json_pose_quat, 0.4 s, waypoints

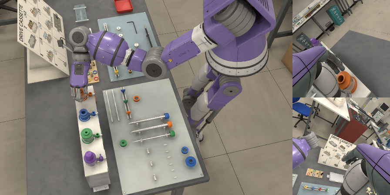R 355 3 480, 0 0 -100, 100 0 0, 96, tips 15 -12 123, 21 106 124, 4 106 125, -13 107 122. L 524 264 157, 0 1 -100, 5 -100 0, 49, tips 15 -15 125, 24 -79 126, 6 -79 126, -10 -40 66. Base. Camera 191 944 1141, 6 -57 -82, -99 -11 0
{"right": {"position": [0.355, 0.003, 0.480], "rotation": [0.000, 0.707, 0.707, -0.001], "gripper": 0.096, "thumb": [0.015, -0.012, 0.123], "index": [0.021, 0.106, 0.124], "middle": [0.004, 0.106, 0.125], "ring": [-0.013, 0.107, 0.122]}, "left": {"position": [0.524, 0.264, 0.157], "rotation": [0.002, -1.000, -0.027, -0.002], "gripper": 0.049, "thumb": [0.015, -0.015, 0.125], "index": [0.024, -0.079, 0.126], "middle": [0.006, -0.079, 0.126], "ring": [-0.010, -0.040, 0.066]}, "base": [0.000, 0.000, 0.000]}

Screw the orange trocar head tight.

{"right": {"rotation": [0.000, 0.708, 0.707, 0.000]}, "left": {"position": [0.524, 0.263, 0.157], "rotation": [0.003, -1.000, -0.026, 0.000], "gripper": 0.036, "thumb": [0.015, -0.021, 0.125], "index": [0.024, -0.070, 0.126], "middle": [0.006, -0.070, 0.126], "ring": [-0.010, -0.040, 0.065]}, "base": [-0.001, 0.000, 0.000]}
